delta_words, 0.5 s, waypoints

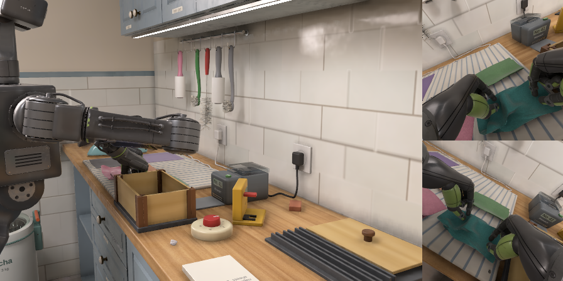R -257 368 1304, -13 97 22, 86 0 52, 0, tips 15 39 123, 16 58 125, 7 44 66, -10 42 59, -21 40 54. L -273 368 1409, 13 95 -28, -90 0 -43, 0, tips 14 -37 125, 16 -57 126, 6 -43 74, -10 -40 66, -22 -39 60. Base. Camera 406, 0 17 99, 100 1 0

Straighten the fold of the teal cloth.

R left 2 up 3 away 6 tipnear 1 ccw 4 open 1t500496500i499502501m499500508r499499508l500498506 L right 0 tipaway 0t500500500i500500500m500500499r500501500l500500500 B500500500
